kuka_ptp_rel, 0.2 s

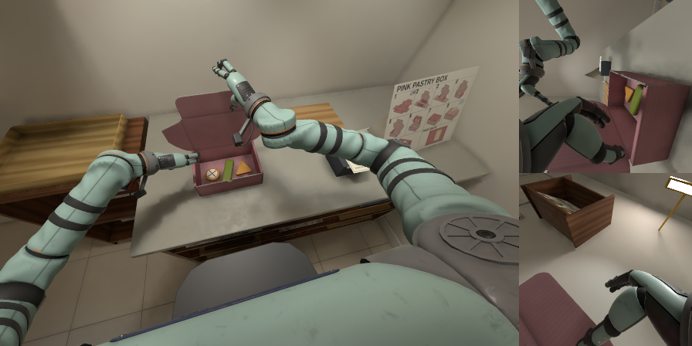R joints 51 43 -48 123 1 -65 90, 542 -40 1126, 78 32 -53, 49 20 85, 81, tips 12 -10 103, 18 88 105, 3 89 105. L joints 27 43 -27 110 87 -55 -57, 491 116 930, 63 -22 -75, 13 97 -19, 41, tips 13 -13 105, 18 -66 105, 3 -67 105. Torso joints 283. Base. Head -14 53. Camera 108 -17 1396, 51 -15 -85, -25 -97 2

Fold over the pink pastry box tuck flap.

R: PTP_REL {A1 -1.68, A2 -0.22, A3 -0.56, A4 -0.42, A5 -2.69, A6 1.86, A7 0.29}
L: PTP_REL {A1 -0.80, A2 -0.11, A3 -0.91, A4 2.64, A5 -6.65, A6 -1.16, A7 5.79}
L: GRIP(34.9)
L: SET_thumb({thumb_x 0.0, thumb_y -4.1, thumb_z 0.0})
L: SET_index({index_x 0.0, index_y 2.9, index_z 0.0})
L: SET_middle({middle_x 0.0, middle_y 0.7, middle_z 0.0})
